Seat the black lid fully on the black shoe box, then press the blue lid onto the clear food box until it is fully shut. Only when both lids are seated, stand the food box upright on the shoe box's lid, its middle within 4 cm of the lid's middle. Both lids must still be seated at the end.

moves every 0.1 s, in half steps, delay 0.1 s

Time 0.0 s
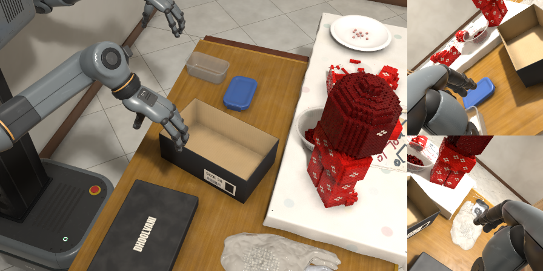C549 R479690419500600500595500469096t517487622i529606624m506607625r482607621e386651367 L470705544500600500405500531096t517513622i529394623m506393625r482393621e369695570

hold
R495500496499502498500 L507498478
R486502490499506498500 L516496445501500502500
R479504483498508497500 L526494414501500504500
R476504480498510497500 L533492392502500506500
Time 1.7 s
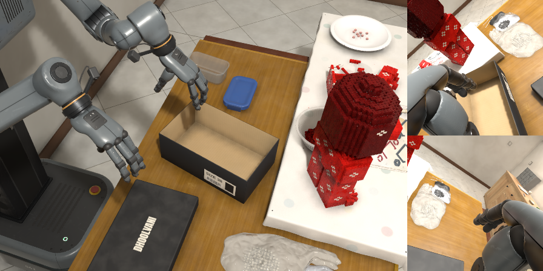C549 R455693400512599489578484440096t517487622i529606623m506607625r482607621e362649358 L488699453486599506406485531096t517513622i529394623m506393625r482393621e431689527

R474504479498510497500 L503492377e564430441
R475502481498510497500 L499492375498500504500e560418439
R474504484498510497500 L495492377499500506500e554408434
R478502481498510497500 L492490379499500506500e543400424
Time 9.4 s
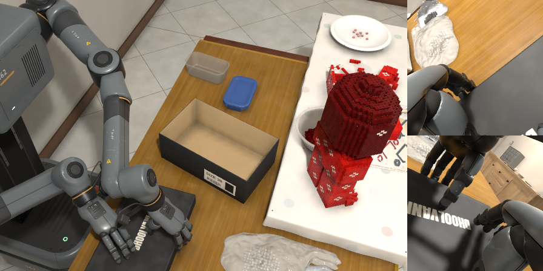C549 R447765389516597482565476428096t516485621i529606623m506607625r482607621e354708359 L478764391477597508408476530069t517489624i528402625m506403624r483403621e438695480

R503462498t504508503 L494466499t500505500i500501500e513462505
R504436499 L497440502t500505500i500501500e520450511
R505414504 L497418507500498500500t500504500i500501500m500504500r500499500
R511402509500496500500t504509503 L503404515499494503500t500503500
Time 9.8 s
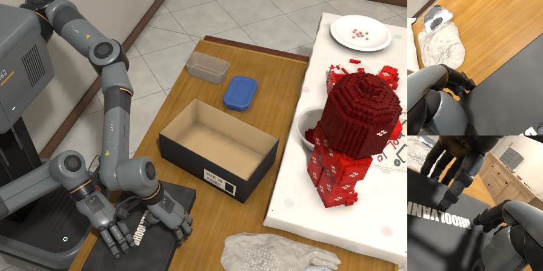C549 R448753389516597482565476428096t516486621i529606623m506607625r482607621e354703358 L479752391478597507407477529076t517494624i528400624m506402624r483402621e442685483

R521398517498490501500t505509502e519460492 L510402529498488504500t500507499i499507500r500504500
R533406526498484501500 L520410547498482504500m500506501
R543418538497478502500t505508502 L529422563498476504500t500504500i499508501m500507501r500505500
R551434545496472501500 L535438575498472504500i499508501m500508501r501506500
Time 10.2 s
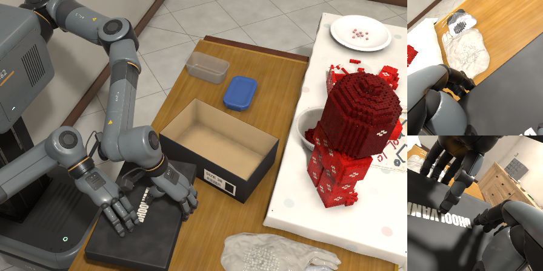C549 R454734395517597483575476438096t516488622i529606623m506607625r482607621e359696357 L484733400476597502404476517082t517500623i528402624m506402624r483403621e450675493

R557448551496468501500t505508502 L539454585498468504500i499509501
R562460555497466502500t505508502 L541468591497466507500i499510501m500508501r501506500
R567470558497466502500t505507502e563502515 L540478594497464507500m500508500
R569480562497466502500t505505501e567506519 L539488595496464505500i499509501
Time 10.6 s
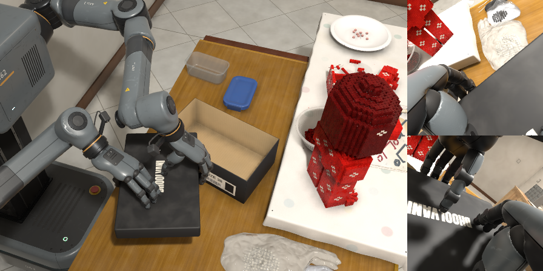C549 R466725406519597485589477460096t516488622i529606623m506607625r482607621e371697359 L495725420475597493404474492079t517500624i528404624m506405625r483406621e457671510

R571488565497464499500t505503500e564506522 L537494593496464505500i499509501
R571492565497464499500 L536498592496464505500i499509501m500507500
R573494567498464501500 L535500590496464505500i499509501
R572496569498464501500 L534502591496464505500i499509501m500507500e503496568
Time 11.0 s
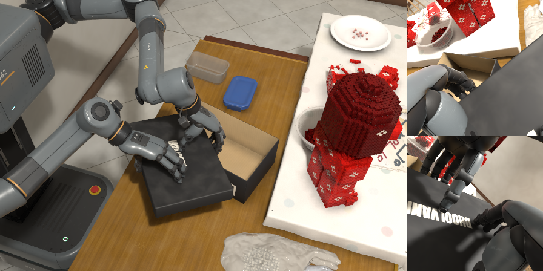C549 R481723419520597488597478487096t516487621i529606623m506607625r482607621e384698364 L504724441476596483410472467078t517500624i528406624m506406624r483407621e460670526

R573494571497464499500t506505501 L534502591495464506500i499509501e499492566
R573494574497464499500 L532502589495464506500
R573496574498464501500 L531502588496464505500r500502501
R572496572498466501500 L529502584496466505500
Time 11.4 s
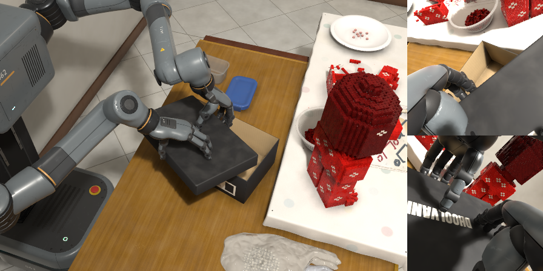C549 R496723434521597491597481515096t517487621i529606623m506607624r482607621e398697373 L513725461479594474423468444077t517500624i528406625m506407624r483407621e459670540

R567496573498468501500 L526502577495468503500r500501501
R559496568497470499500 L522500567497472502500
R552496561499474498500e543484545 L520498557497476502500
R545496551500480500500m500499500 L516500545497478502500r500501500
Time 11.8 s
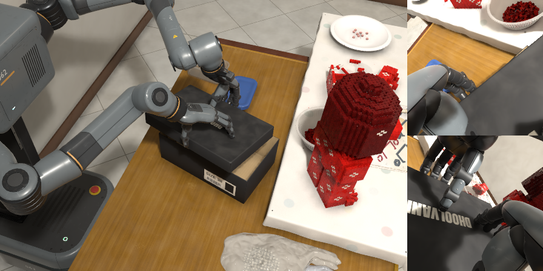C549 R509722447521598493591483537096t517487621i529606623m506607624r482607621e409694383 L519726477484593468438465430077t517500624i528406625m506407624r483407622e458670550

R537496543500484500500 L512500535497482502500m500505501r500500499e496494515
R524498535502488499500 L508498522497488502500
L502496506
Li499508501m500505500r500499500
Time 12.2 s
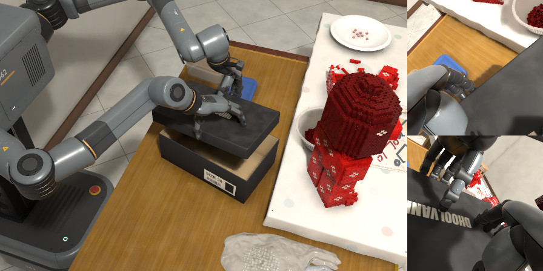C549 R515722453521598495587484546096t517487621i529606623m506607624r482607621e414692389 L522726484486593465446464424077t517500624i528406625m506406625r483407621e457670553

hold
R502500506
Lm500504500
hold
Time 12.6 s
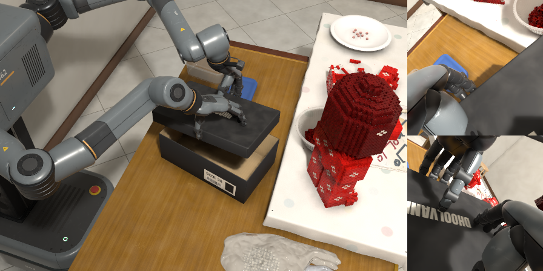C549 R515722453521598495587483546096t517487621i529606623m506607624r482607621e414692389 L522726484487593465446464424078t517500624i528406625m506406625r483406621e457670553

Lm500504499
hold
hold
hold
hold
Rt504504501 Lm500504500
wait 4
Lm500504501
hold
hold
hold
Rt503505501 Lm500504500
hold
hold
hold
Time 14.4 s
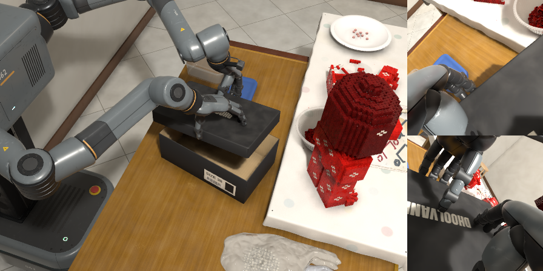C549 R515722453521598495587483545096t517487621i529606623m506607624r482607621e414692389 L522726484487593465446464424078t517500624i528406625m506406624r483406621e457670553

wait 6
Rm500501500 Lm500504499
hold
hold
Rt504504501 Li499509500
Lm500503500
hold
hold
hold
Rt505505501 Li499508501
hold
Lm500503501
Lt500500499
hold
Rm500499500
Li499509501
hold
Lt500500501i499510502
hold
Lm500504500
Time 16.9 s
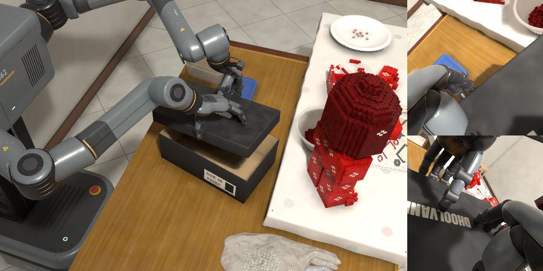C549 R515722453521598495587483546096t517487621i529606623m506607624r482607621e414692389 L522726484487593465446464424078t517501624i528406625m506405625r483406621e457670553

Rt504504501 Li499510501
hold
hold
Li499510500m500504500
hold
hold
Lm500504500
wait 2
R500502507 L497500492
R501508509501504502500 L503508493499506503500
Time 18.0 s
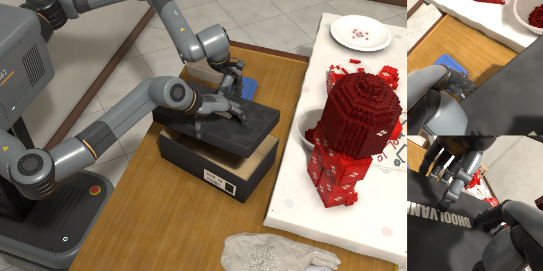C549 R515722453521598495587483546096t517487621i529606623m506607624r482607621e414692389 L522726484487593465446464424078t517500624i528407625m506406625r483406621e457670553

R505518511502506503500 L507516495501508504500
R507524510502506503500 L507522495498506504500
R504524509501506502500 L503524493497506502500i499509501
R501522509 L500522493498504501500
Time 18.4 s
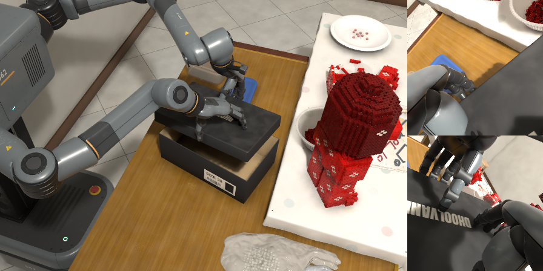C549 R516726454519598494589485542096t517487621i529606623m506607624r482607621e415694391 L524731484483592466444462426077t517500624i528407625m506406625r483406621e458672551

R500520507 L497518492
R500518507 L496516491m500503500
R502516506 L496514491
R501510502 L496508488
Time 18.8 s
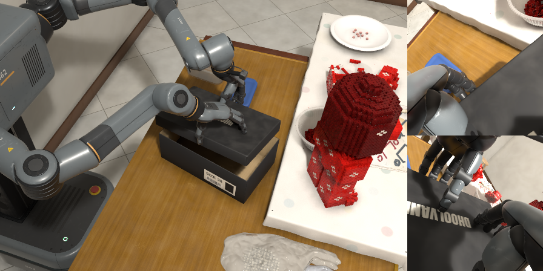C549 R516730454519598494590485542096t517487621i529606623m506607624r482607621e414696391 L524734484483593466444463426078t517500624i528406625m506406625r483406621e458674551

R502502496t503505501 L498502482
R502500489 L499498474
R504500485 L501496470
R506500484 L500498471
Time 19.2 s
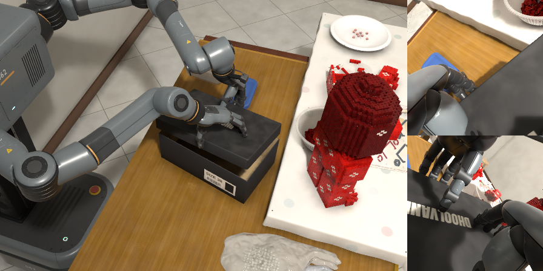C549 R516731450519598494590485542096t516487621i529606623m506607624r482607621e413696390 L525735481483593466444463426078t517500624i528406625m506406625r483406621e459674548

R505500487 L499498474
R503504491504500499500t504504501 L499500477502502499500
R503508493507500500500 L498502480504502499500
R503516493510502500500 L499506481507502500500
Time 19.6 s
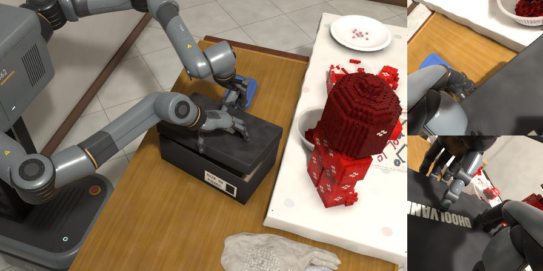C549 R517732447519598496589485542096t516487621i529606623m506607624r482607621e412697388 L525735477483593468444464425078t517500624i528406625m506406625r483406621e460675544

R503522493512502499500t505504501 L498506482510502500500
R502524496514500500500 L498508482510500500500
R502522496514500500500 L498510482510500500500
R502522496513500498500 L496510483510502500500
